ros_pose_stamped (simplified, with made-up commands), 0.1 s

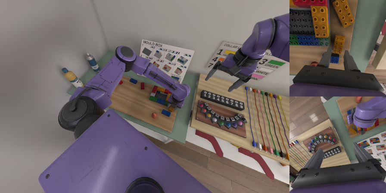R 537 -56 355, 0 0 -100, 0 100 0, 94. L 457 64 60, 0 0 -100, 12 -99 0, 41. Base. Head 38 59. Camera 103 42 704, 40 31 -86, 61 -79 0
right_pose: {position: {x: 0.5371, y: -0.0561, z: 0.3550}, orientation: {x: 0.001, y: 1.000, z: 0.000, w: 0.000}}
right_gripper: {position: 0.0940}
left_pose: {position: {x: 0.4568, y: 0.0638, z: 0.0599}, orientation: {x: 0.998, y: 0.059, z: -0.001, w: 0.000}}
left_gripper: {position: 0.0406}
base: {forward: 0.0000, left: 0.0000, turn_left: 0.000}
head: {pan: 0.662, tilt: 1.033}

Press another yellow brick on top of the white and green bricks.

right_pose: {position: {x: 0.5377, y: -0.0561, z: 0.3546}, orientation: {x: 0.001, y: 1.000, z: 0.000, w: 0.000}}
left_pose: {position: {x: 0.4519, y: 0.0627, z: 0.0346}, orientation: {x: 0.998, y: 0.062, z: -0.002, w: -0.001}}
